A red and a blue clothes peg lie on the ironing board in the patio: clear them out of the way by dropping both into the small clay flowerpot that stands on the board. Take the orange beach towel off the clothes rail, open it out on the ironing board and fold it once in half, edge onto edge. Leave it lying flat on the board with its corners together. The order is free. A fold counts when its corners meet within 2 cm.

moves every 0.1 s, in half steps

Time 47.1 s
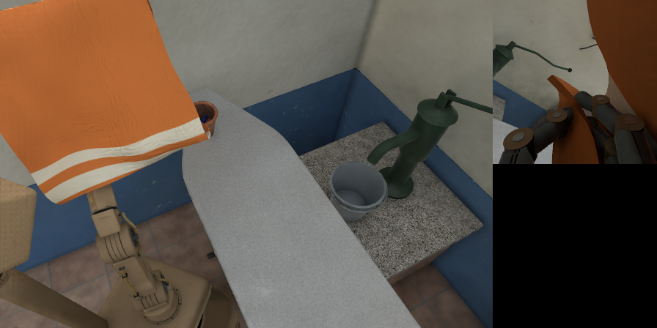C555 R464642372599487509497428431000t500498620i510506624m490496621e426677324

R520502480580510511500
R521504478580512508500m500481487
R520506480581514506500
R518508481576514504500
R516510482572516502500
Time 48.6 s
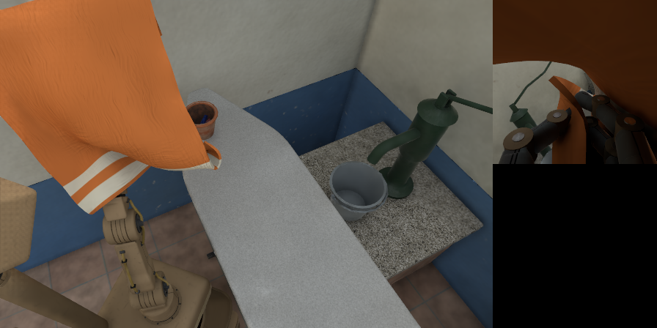C555 R471646362597499476478537410000t500498620i510506624m490497621e425680335

hold
hold
hold
hold
hold
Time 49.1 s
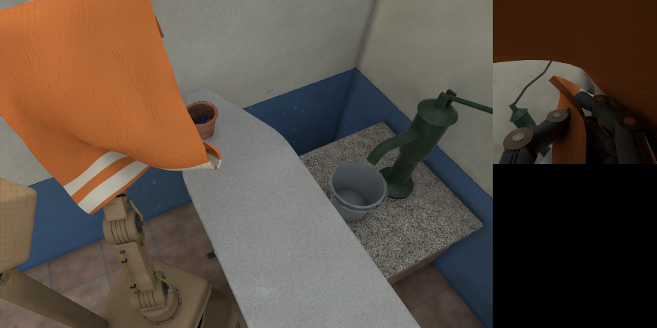C555 R471646362597499476478537410000t500498620i510506624m490497621e425680335

hold
hold
hold
hold
hold
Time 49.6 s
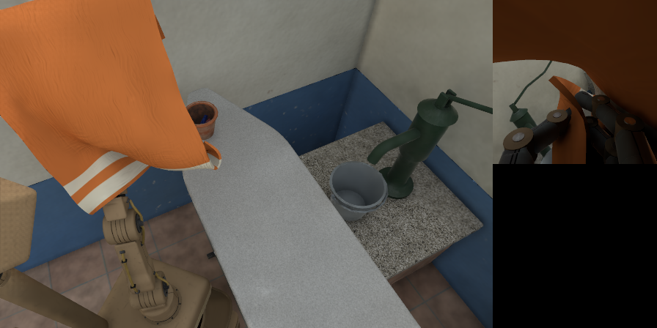C555 R471646362597499476478537410000t500498620i510506624m490497621e425680335

hold
hold
hold
hold
hold
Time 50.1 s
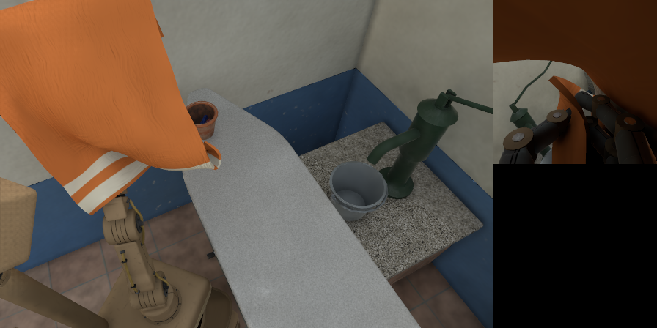C555 R471646362597499476478537410000t500498620i510506624m490497621e425680335

hold
hold
hold
hold
hold
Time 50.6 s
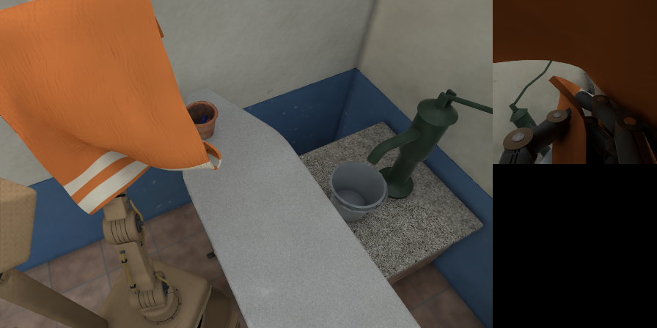C555 R471646362597499476478537410000t500498620i510506624m490497621e425680335

hold
hold
hold
hold
hold
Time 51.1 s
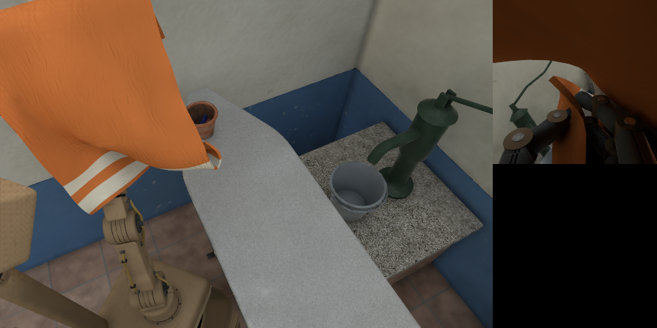C555 R471646362597499476478537410000t500498620i510506624m490497621e425680335

hold
R503494500e500492500
R503480500e500478500
R503464500e500466503
R503452500e497464512
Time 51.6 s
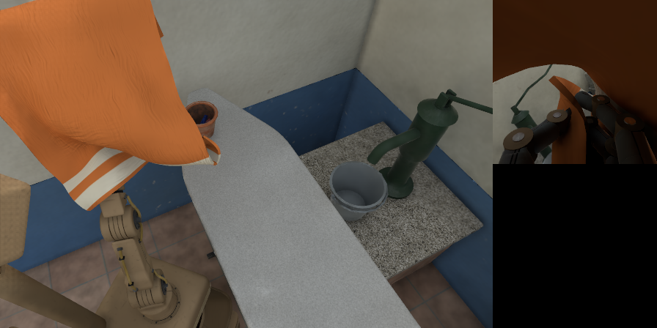C555 R471640361597499476478537410000t500498620i510506624m490497621e425676335

R503450500e497466515
R504456502e498464507
R504460502e500460503
R503460500e500460500
R503460500e498460501
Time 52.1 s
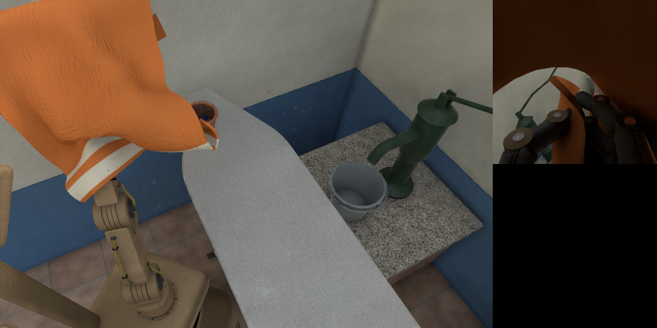C555 R471628362597499476478537410000t500498620i510506624m490497621e425665337

R503462500e500460500
R504468502e502458493
R503478500e503458485
hold
hold
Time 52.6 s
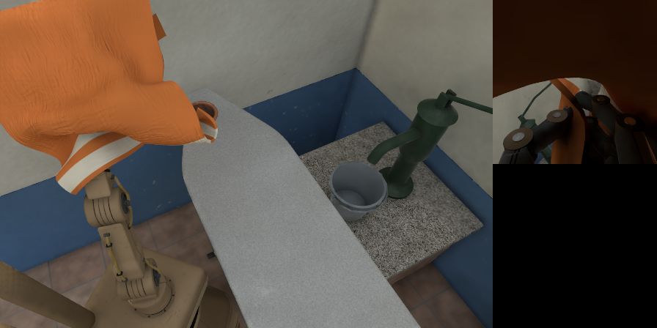C555 R471622362597499476478537410000t500498620i510506624m490497621e425655335

hold
hold
R504500499501500502500
R506500501
R518500501504494499500
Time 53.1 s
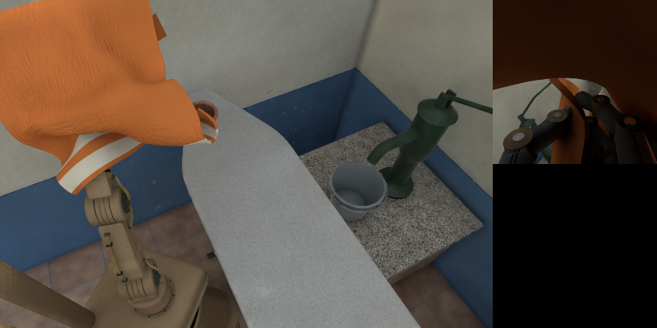C555 R471622362597500476478538410000t500498620i510506624m490497621e425656335

R538500500506488495500
R566508499510484497500
R589522497517480502500
R607540485523480507500
R616552470528484513500t500525482
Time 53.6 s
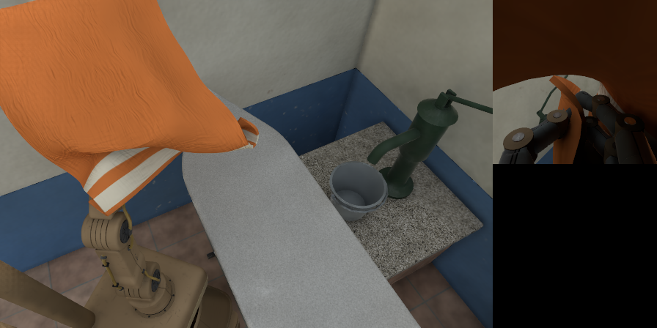C555 R494628360600503491491551414000t500498619i510506624m490496621e430652320

R615548456531490514500
R609538448531498511500
R601520447539504505500
R596500450549506497500
R595482459563504489500
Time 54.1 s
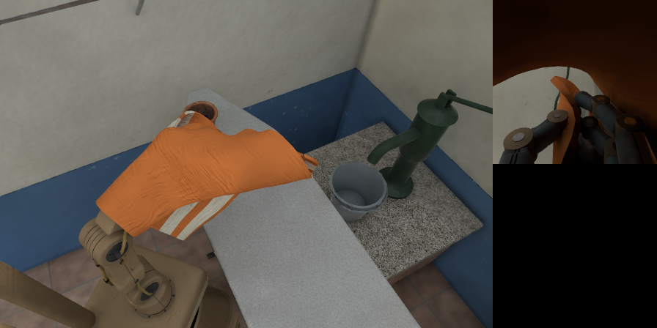C555 R521634346599508493489579439000t500498619i510506624m490497621e431652315

R594468464575500482500
R590462463574500478500
R584458457566500477500
R571462445543506477500
R560468428517514479500m500480486
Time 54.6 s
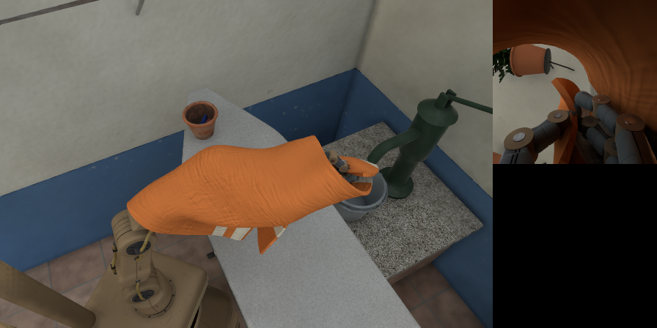C555 R543624333599492491507599487000t500499619i510507624m490497621e443653320

R552474414494524479500
R546478403478530479500
R538480406468532479500
R534482417463530478500
R536488442458520479500
